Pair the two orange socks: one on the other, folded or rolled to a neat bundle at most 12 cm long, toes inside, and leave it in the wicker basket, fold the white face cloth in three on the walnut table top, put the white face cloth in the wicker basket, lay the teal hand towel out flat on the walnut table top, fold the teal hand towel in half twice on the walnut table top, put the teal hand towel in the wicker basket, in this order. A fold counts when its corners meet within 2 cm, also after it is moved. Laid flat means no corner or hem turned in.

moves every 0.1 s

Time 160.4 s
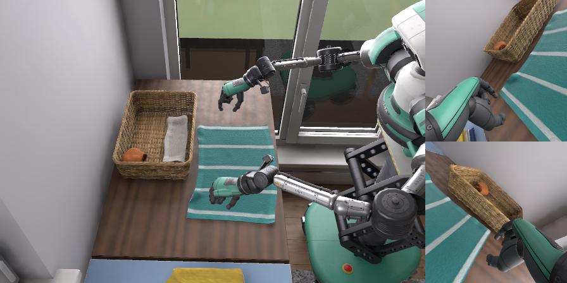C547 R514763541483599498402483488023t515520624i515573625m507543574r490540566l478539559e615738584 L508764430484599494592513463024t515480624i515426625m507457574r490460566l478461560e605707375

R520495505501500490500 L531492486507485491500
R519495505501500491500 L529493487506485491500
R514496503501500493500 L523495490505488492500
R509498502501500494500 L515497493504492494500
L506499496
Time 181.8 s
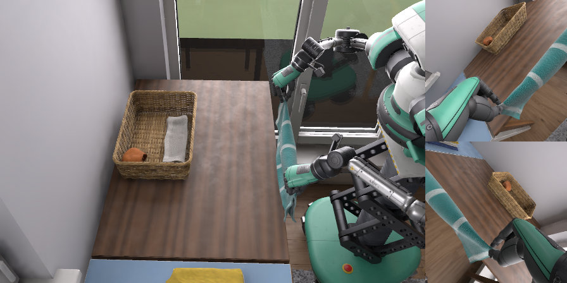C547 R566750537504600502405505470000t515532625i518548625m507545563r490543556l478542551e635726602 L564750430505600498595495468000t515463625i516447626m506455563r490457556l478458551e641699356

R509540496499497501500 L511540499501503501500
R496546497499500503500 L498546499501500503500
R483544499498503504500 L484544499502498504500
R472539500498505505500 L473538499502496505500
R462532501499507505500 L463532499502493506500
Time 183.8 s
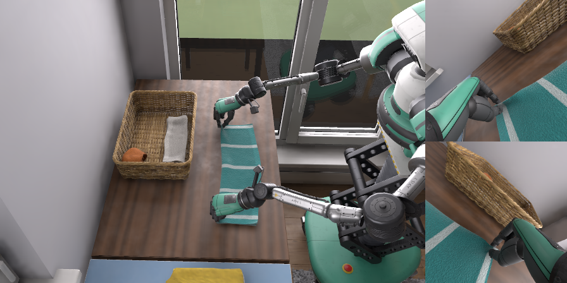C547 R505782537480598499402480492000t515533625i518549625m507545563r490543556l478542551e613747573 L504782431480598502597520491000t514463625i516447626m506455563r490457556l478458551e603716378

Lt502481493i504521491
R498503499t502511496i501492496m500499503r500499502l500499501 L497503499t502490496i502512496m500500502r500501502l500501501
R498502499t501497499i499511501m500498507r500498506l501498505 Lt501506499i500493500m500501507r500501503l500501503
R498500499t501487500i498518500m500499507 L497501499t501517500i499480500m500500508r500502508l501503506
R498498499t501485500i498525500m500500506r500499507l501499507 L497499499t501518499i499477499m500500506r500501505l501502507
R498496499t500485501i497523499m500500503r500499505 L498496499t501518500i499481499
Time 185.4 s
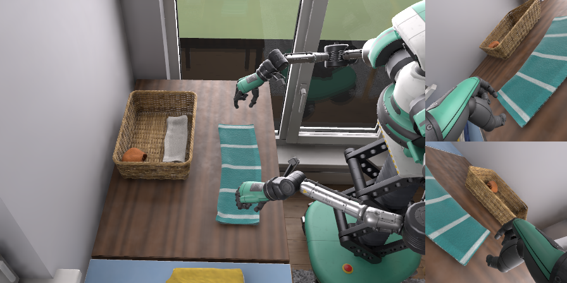C547 R531759543491600499403491476025t515519624i515575625m507544574r490540566l479540559e624737592 L530763428492600502591508459026t515481624i515425625m506457574r490460566l478461560e621704363

R540484507501492493500 L539489493498516493500
R530487505500494494500 L530492495499513494500
R518492502500496496500 L519496496499509496500
R507498500 L508499497
L501501498500501498500
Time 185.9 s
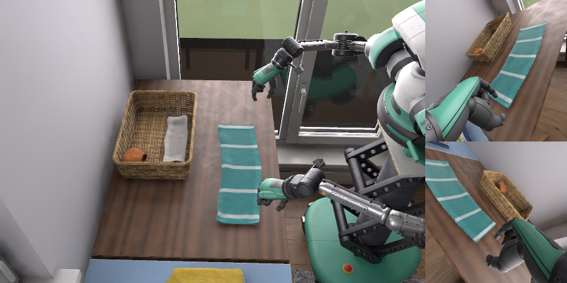C547 R546753546498600500405498467025t515519624i515575625m507544574r490540566l479540559e631730600 L544758426499600499581501442025t515481624i515425625m506457574r490460566l478461560e630702359

hold
hold
R498502499500500499500
hold
L499501498
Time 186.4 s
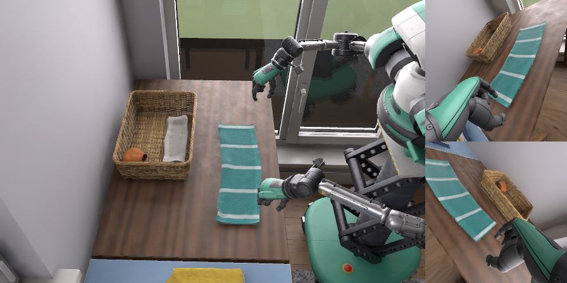C547 R546753546499600500406499467025t515519624i515575625m507544574r490540566l479540559e631730600 L544758426499600499581500442025t515481624i515425625m506457574r490460566l478461560e630701359

hold
hold
hold
B501500500
B506500500
B513499500
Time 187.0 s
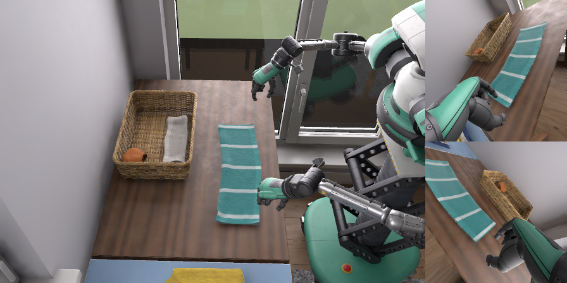C547 R545753546499600500406499467025t515519624i515575625m507544574r490540566l479540559e630730600 L544757426499600500581500442025t515481624i515425625m506457574r490460566l478461560e629701359

B520499500
R494504499 L496504499 B526499500
B531499500
B535498500
B538498500
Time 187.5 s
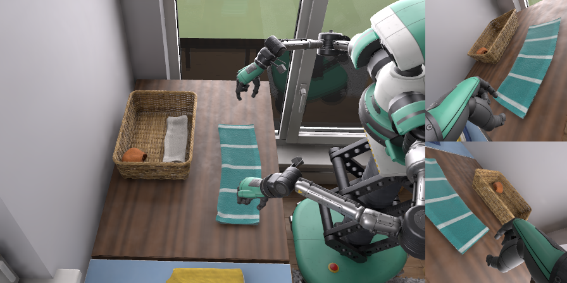C547 R529753547499600500406499467025t515519624i515575625m507544574r490540566l479540559e616730600 L527758427499600500581500442025t515481624i515425625m506457574r490460566l478461560e615701359

B540499500
B541499500
B541498500
B539498500
B536499500
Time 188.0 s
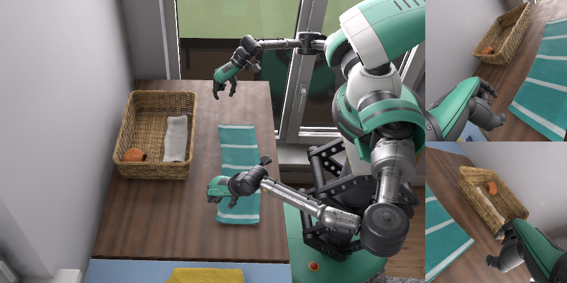C547 R507753549499600500406499467025t515519624i515575625m507544574r490540566l479540559e594730602 L505758428500600499581500442025t515481624i515425625m506457574r490460566l478461560e593701361

B533499500
B529499501
B523499501
B516500501
B508500502
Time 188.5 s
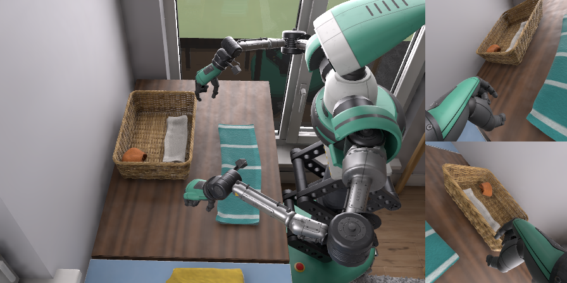C547 R491754546500600501406501467025t515519624i515575625m507544574r490540566l479540559e582728604 L490760426501600501582499442025t515481624i515425625m506457574r490460566l478461560e578701361

hold
R509497508
hold
hold
hold
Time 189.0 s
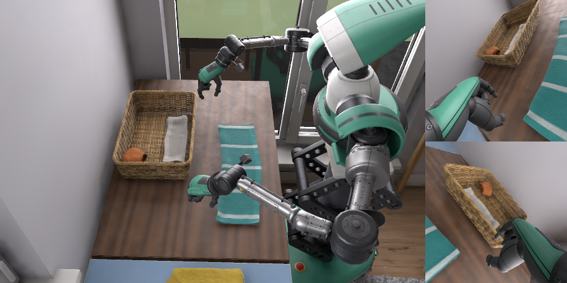C547 R494754549500600500406500467025t515519624i515575625m507544574r490540566l479540559e584727605 L493759428500600500581500442025t515481624i515425625m506457574r490460566l478461560e579701362

hold
hold
hold
hold
hold
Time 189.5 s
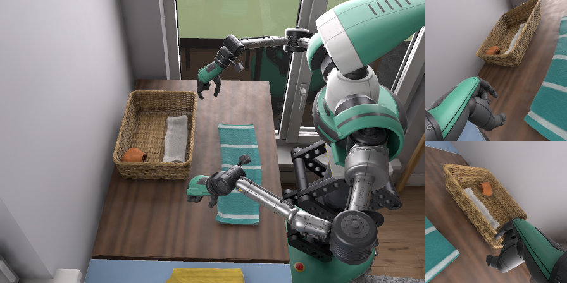C547 R494753549499600500406500467025t515519624i515575625m507544574r490540566l479540559e583727605 L492758428500600500581500442025t515481624i515425625m506457574r490460566l478461560e578701361

R502501501500498500500t500495500i500505500 L502501500500502500500
R506502503500494501500t500490500i500510500 L505502500501505500500
R510504505499490502500t500490500i500510500 L509505500501509501500
R513505506499487502500 L512507500501512501500
R515506506499485502500 L514508500502514500500
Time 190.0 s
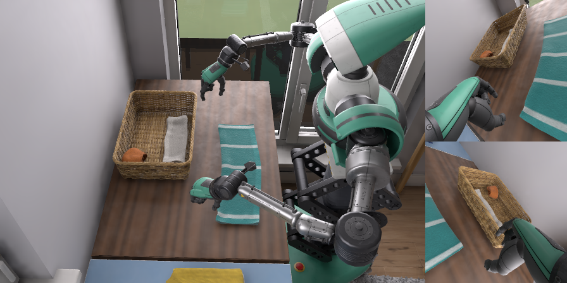C547 R498756551497600499412497452040t515509624i515585625m507544574r490540566l479540559e589723609 L496761428499600501572501431025t515481624i515425625m506457574r490460566l478461560e581701361

R516506507499483502500 L515508500502515500500
R516507508499483502500 L515509500502515501500
R516507508499484502500 L515509499502515501500
R516507507499483502500e514476506 L514509499502516500500
R516506506499483502500e514500501 L514508500502516500500
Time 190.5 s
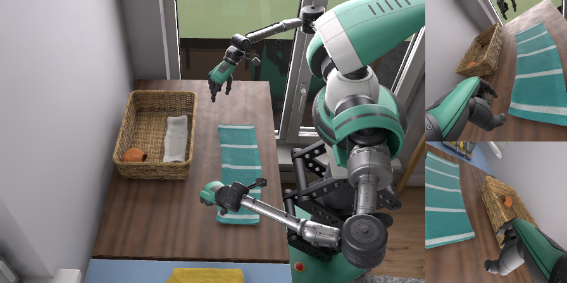C547 R506759555493600497432493427041t515509624i515585625m507544574r490540566l479540559e598708614 L504766428499600505549505413025t515481624i515425625m506457574r490460566l478461560e584702360

R516507507498483502500e516521497 L515509500502515500500
R516507509498483502500e515528494 L515509500502515501500
R516507508499483503500e513523494 L515509499501515501500
R516507507500483503500e510516495 L515509499501515500500
R516508507500483502500e508512496 L514509499502516500500
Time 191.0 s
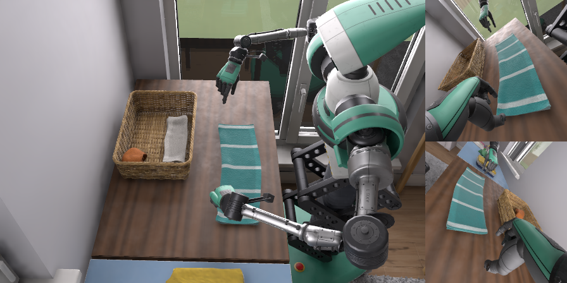C547 R515763559490599492458488410041t515509624i515585625m507544574r490540566l479540559e606720611 L512771428499600508523508403025t515481624i515425625m506457574r490460566l478461560e585703359

R515507507499483502500e506511496 L514509500502516501500
R515507507499484502500e505508497 L514509500502515501500
R514506507499485502500 L513508500501513500500
R511504505500489501500 L509506500501510500500
R507503503500493500500 L506503500501507500500
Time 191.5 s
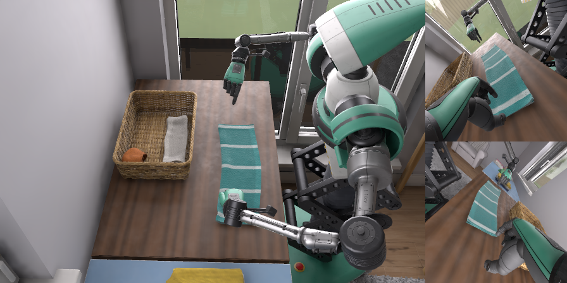C547 R521766562489599488482486403041t515509624i515585625m507544574r490540566l479540559e609724609 L519775428500599511500511401025t515481624i515425625m506457574r490460566l478461560e584704360

R503501502500496500500 L503501500
R501500501 L501500500
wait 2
L500500500
hold
R501499501 L501499501
R502498501 L501498502
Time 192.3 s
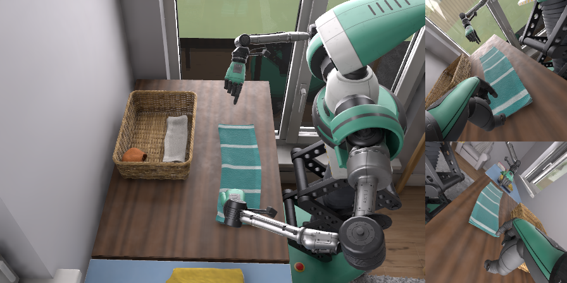C547 R522766563489599488484486402041t515509624i515585625m507544574r490540566l479540559e609724609 L519775429500599512498512401025t515481624i515425625m506457574r490460566l478461560e584704360

hold
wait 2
L500501499
L500508499
L501516499
L501519499
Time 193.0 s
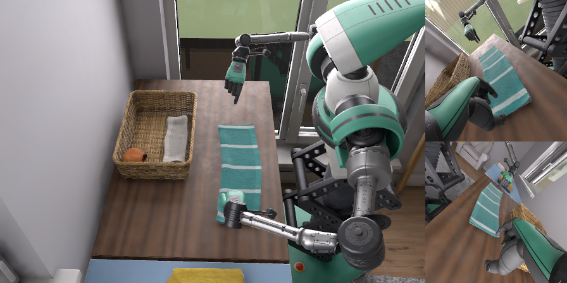C547 R522766563489599488484486402041t515509624i515585625m507544574r490540566l479540559e609725609 L519778429500599512498512401025t515481624i515425625m506457574r490460566l478461560e584705360

L500518499
L500512499
L500506500
L500503500
L500503500
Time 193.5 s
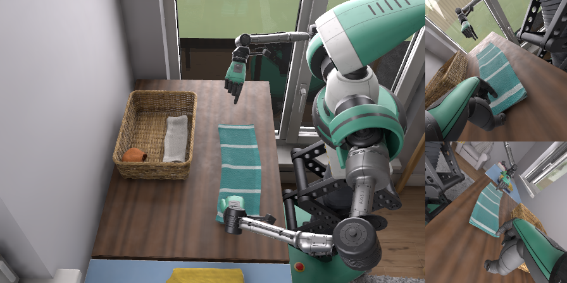C547 R522766563489599488484486402041t515509624i515585625m507544574r490540566l479540559e609724609 L519784428500599512498512401025t515481624i515425625m506457574r490460566l478461560e582707361

L500503500
L500504501
Lt500500501
R499500500 L501503500
hold
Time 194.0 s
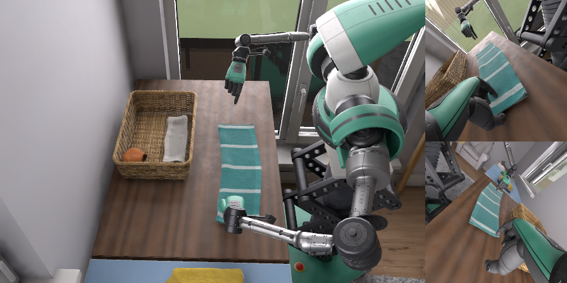C547 R522766563489599488484486402041t515509624i515585625m507544574r490540566l479540559e609724609 L519784429500599511498511401025t515481624i515426625m506457574r490460566l478461560e582707361

Li500501501
hold
hold
Lt500496500i500504500
L500504501t500494500i500508500
L500503503
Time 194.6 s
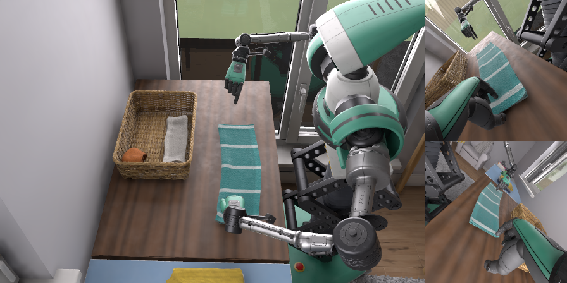C547 R522766563489599488484486402041t515509624i515585625m507544574r490540566l479540559e609724609 L519784429500599511498511401022t515480625i515430626m506457574r490460566l478461560e582707361

L501503504i500508499
L501503504t500494499i501509499
L501503504t500494499
L501502503
L501502503t500496500i500506500
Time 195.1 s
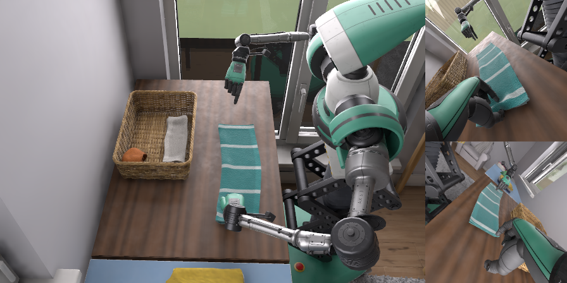C547 R522766563489599488484486402041t515509624i515585625m507544574r490540566l479540559e609724609 L519784431500599512498512401011t515473624i516438626m506457574r490460566l478461560e581707361

L501503503t500496500i500506500
Li501506500
Lt500495500i501506500
Lt500495500i501507500
Lt500495500i501508499
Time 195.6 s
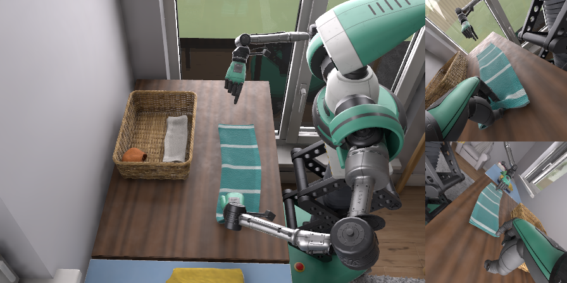C547 R522766563489599487484486402041t515509624i515585625m507544574r490540566l479540559e609724609 L519784432500599512498512401004t516469625i516443627m506457574r490460566l478461560e581707361

Lt499494500i500503499
Lt499494500
Lt499493499i500501499
Lt500492499
Lt500494499i500502499
Lt501487496i503514495m500500499r500500499l501500499
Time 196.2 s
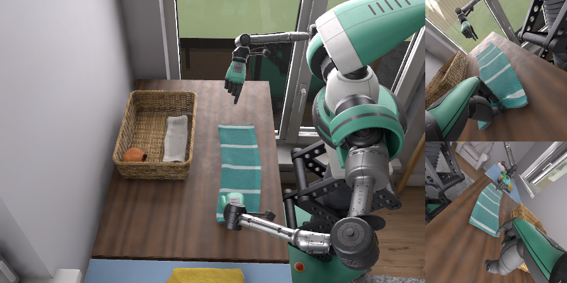C547 R522766563489599488484486402041t515509624i515585625m507544574r490540566l479540559e609724609 L519784432500599512498512401000t515465626i516445626m506457574r490460566l478461560e581707361

Lt502478492i504523491m500500497r500500497l501500497
Lt502473489i505527488
Lt502473489i504526488m500500497r500500497
L500500500500500500500m500500497r500500497l501499497
L500497501m500500497
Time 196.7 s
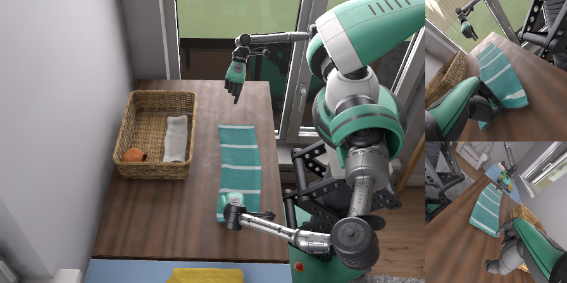C547 R522766563489599488484486402041t515509624i515585625m507544574r490540566l479540559e609724609 L519784432500599512498512401000t515464625i517448626m506457570r490460561l479461556e581707361

L501493503m500500497r500500497
L501483509m500500497r500499497l500500498
L501472514501501499500m500500497l500500498
L501466521502501499500m500500497r500499497l500500498
L501466529502500500500m500500497l500499498
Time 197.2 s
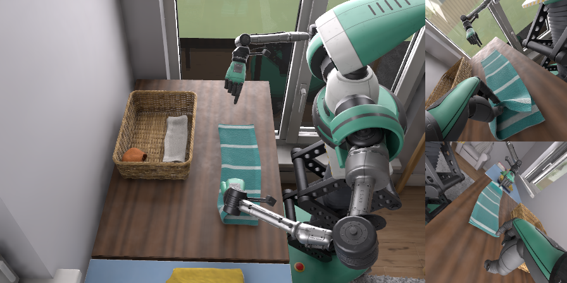C547 R522766563489599488484486402041t515509624i515585625m507544574r490540566l479540559e609724609 L520771439501599514497514401000t515464625i517448626m506456565r490459558l479460552e581706361

L501467535502500500500m500499498r500499498
L501468539502500500500m500499498
L502472542502500500500m500499499r500498499l500499499
L502475545e475498511
L502482547e470498515
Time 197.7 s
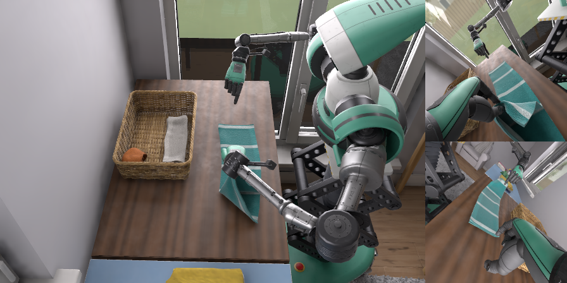C547 R522766563489599488484486402041t515509624i515585625m507544574r490540566l479540559e609724609 L520756462501599516497516401000t515464625i517448626m506455563r490457556l478459551e571705365

L501488549501500500500e467500519
L502494550e466502522
L502496551e465501527
L502500551e466501530
L502504550500499501500
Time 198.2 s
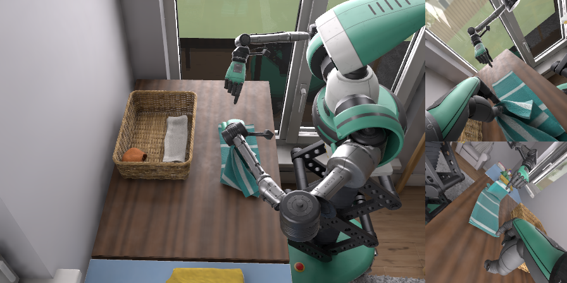C547 R522766563489599488484486402041t515509624i515585625m507544574r490540566l479540559e609724609 L521754489501599516497516401000t515464625i517448626m506455563r490457556l478458551e552705378

L502511549499499501500
L502517548499500501500
L502521546499500501500e475506541
L502522543498500501500e478504542
L501523541498500501500
